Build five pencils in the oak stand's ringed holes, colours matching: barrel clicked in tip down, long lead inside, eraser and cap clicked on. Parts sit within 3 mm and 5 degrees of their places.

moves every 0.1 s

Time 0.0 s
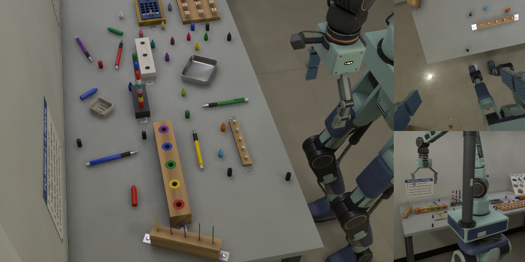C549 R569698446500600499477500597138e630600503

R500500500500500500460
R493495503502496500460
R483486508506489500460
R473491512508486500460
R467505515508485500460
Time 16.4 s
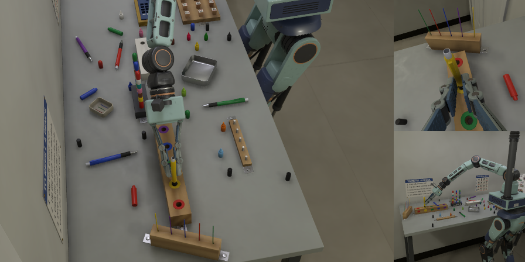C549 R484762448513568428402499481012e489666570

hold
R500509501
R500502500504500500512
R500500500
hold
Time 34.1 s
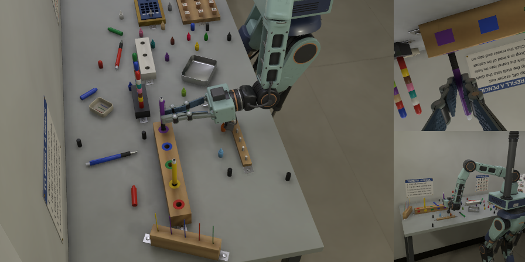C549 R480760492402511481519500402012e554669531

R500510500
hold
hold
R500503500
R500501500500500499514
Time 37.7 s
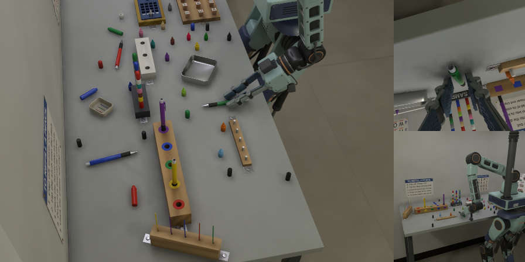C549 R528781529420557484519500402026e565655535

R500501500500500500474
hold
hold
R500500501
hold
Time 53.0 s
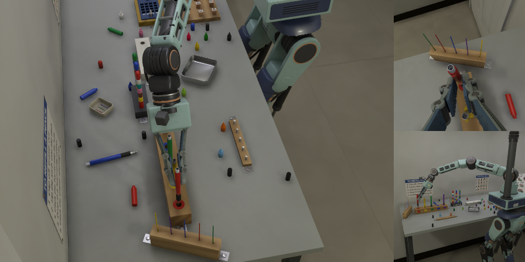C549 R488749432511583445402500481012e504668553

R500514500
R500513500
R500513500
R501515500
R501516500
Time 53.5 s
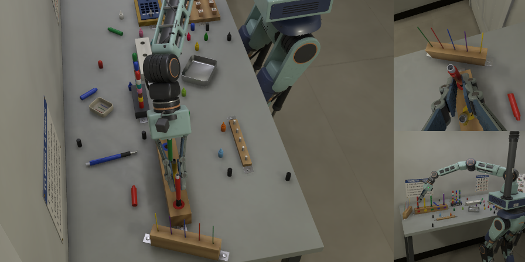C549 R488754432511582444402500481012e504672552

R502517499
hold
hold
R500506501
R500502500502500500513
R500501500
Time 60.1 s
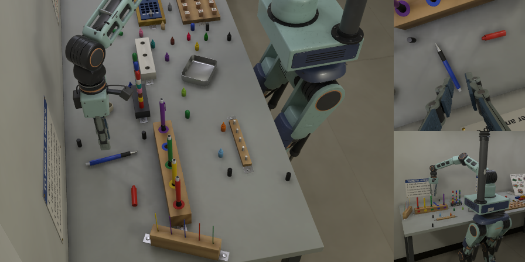C549 R438758470502600495517495402025e489661540

R489539515504485502500
R494534509504489502500
R498524503503494501500
R500512501501497501500
hold
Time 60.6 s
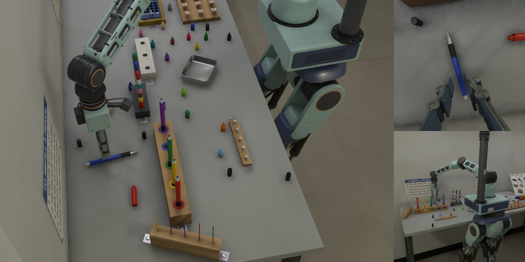C549 R436772473500600500532500405025e487670537

R500500500
hold
hold
hold
R500507500
R500515500
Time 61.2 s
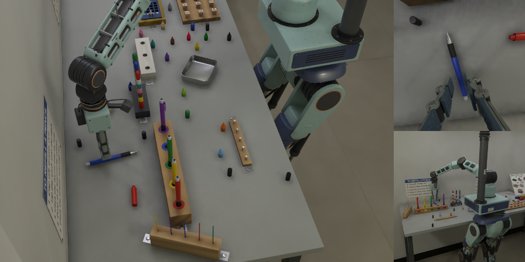C549 R436774473500600500532500405025e487670537

R500519500
R500518500
R500514500
R500510500
R500505500
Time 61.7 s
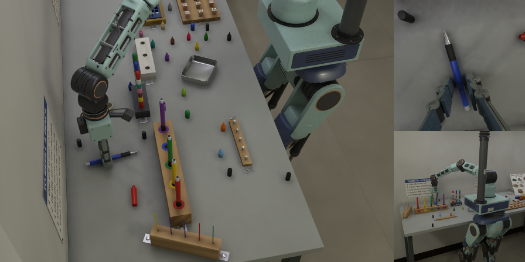C549 R436781473500600500532500405025e486675536

hold
hold
R500502500500500500490
R500502500500500500490
R500502500500500500476
hold
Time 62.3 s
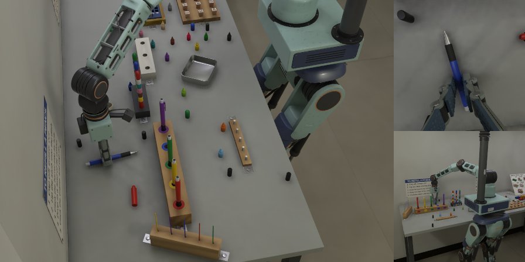C549 R436781473500600500532500405015e486675536

hold
hold
hold
hold
hold
hold
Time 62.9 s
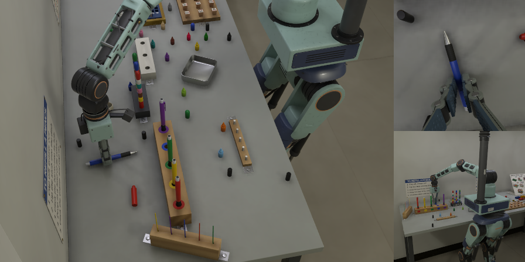C549 R436781473500600500532500405012e486676536

R502485501503500501500
R506470501505501504500
R515459501507502509500e511457499
R524459503507503513500
R527463503505502516500
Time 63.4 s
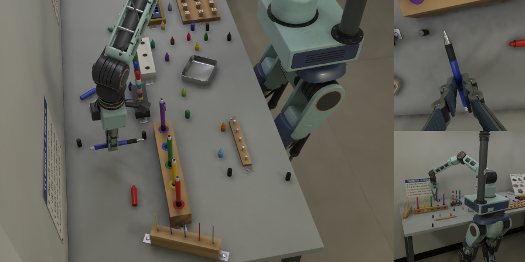C549 R444764474484598509527513405012e491658536

R527469503502501517500
R526475502500501518500
R524480502498501517500
R522483502497501517500
R521485502497500517500
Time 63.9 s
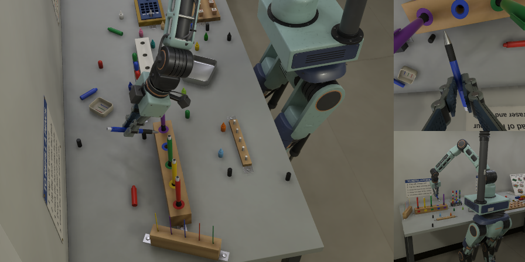C549 R457752475452587507521519404012e509632532

R520487502496500517500
R519488502495500517500
R518488502494500517500
R517489501494500517500
R517491500494499517500e509502485
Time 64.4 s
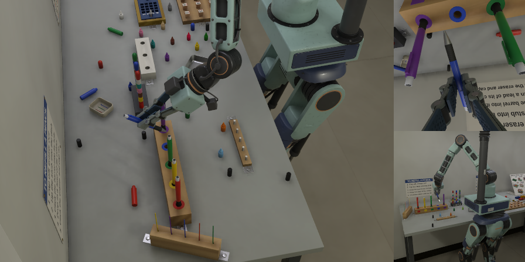C549 R467746476426568498516516403012e522624524

R516492500494499517500
R516494501493499517500
R516495501493499517500
R515496501493498517500
R515497501493498517500
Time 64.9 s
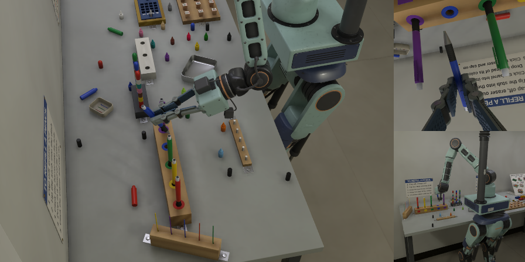C549 R476742477409540488516508402012e525630512

R514500501493499517500
R514503501493499517500
R512507501493498517500
R509510501494498517500e510549463
R505513501495498515500e517546466
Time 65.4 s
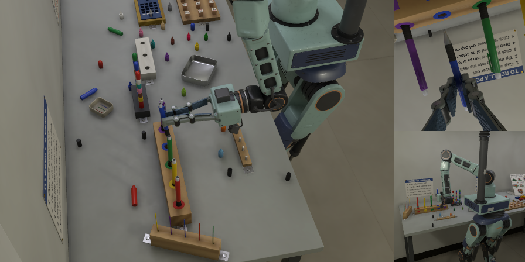C549 R482745477402508482519502402012e528652493

R502513500496499511500e519538474
R501508500497500506500e512522486
Re504506496
hold
hold
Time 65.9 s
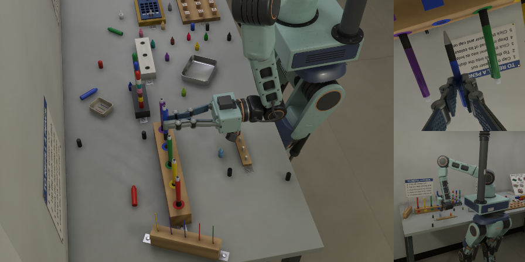C549 R483748477402500481519500402012e533663486

R500506501e503505497
R500511501e506510494
R500513500e510512492
R501514501e511512492
R501513500e510511493
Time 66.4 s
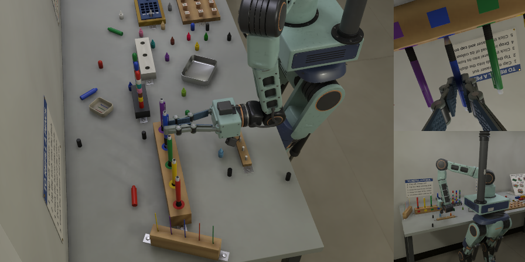C549 R483754477402499481519500402012e537668483

R500512500e509511494
R500511500e508510495
R500510501e509509495
R499509500e505506497
R499506500
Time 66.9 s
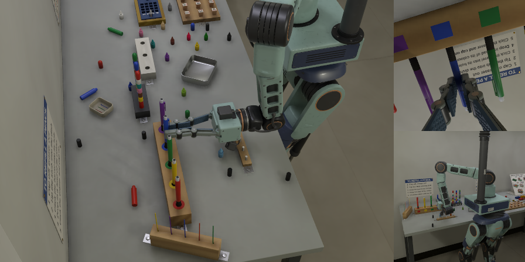C549 R483758477402499481519499402012e541672480

R500504500501500499500
hold
hold
R499502501
R499501501500500499512e507498498
hold
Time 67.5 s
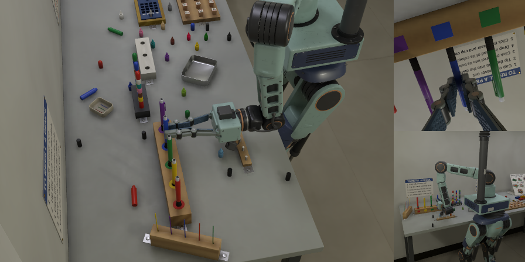C549 R483758477402499481519499402013e542672479

R500500500
hold
hold
hold
hold
R512496503500500499500e518494496
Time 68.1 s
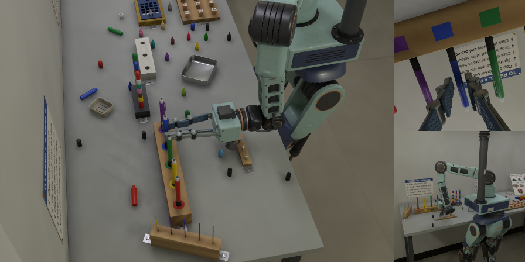C549 R483758477402499481519499402024e543672479

R522491505498500497500e525486496
R519484504495500492500
R507481502492501487476
R502479501490502485500
R502479501489503485500
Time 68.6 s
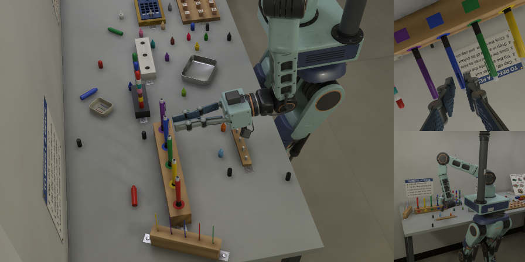C549 R490750479403514481517486403014e547653484

R502479501489503485500
R501480501490503485500
R500479501490504484500
R500479502491505485500
R500479502491505485500
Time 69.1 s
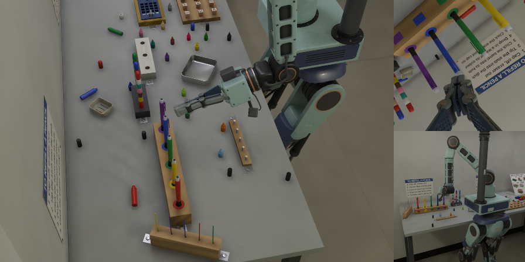C549 R491738479409538482503463407000e544625505

R500480502491505485500
R499480503491507485500
R499480503492507485500
R499479503492507485500
R498479504492508485500
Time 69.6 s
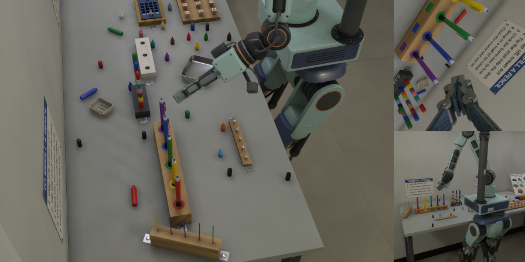C549 R490727481421560484479451416000e551607531

R497481504493509486500
R496481505494509486500
R494481506494510485500
R493482507494510485500
R490485508495510486500
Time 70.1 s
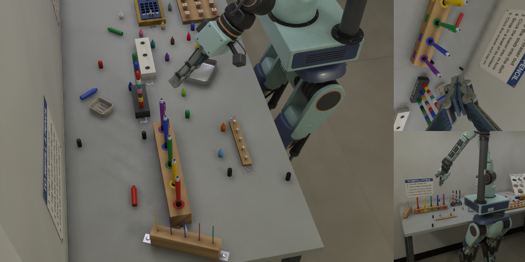C549 R488716484438577488452450428000e559600548

R488488509495511486500
R486496510495511486500
R485504510496511485500
R487512509497512485500
R489516508497513486500
